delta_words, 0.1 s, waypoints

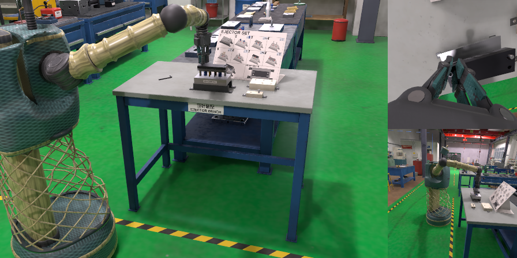R 40 550 2081, 4 100 4, 62 0 -78, 11. Base. Camera 706, -1 42 91, 100 3 0

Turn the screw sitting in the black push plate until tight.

R right 3 up 2 near 2 cw 17 tipright 1 close 10 B500500500
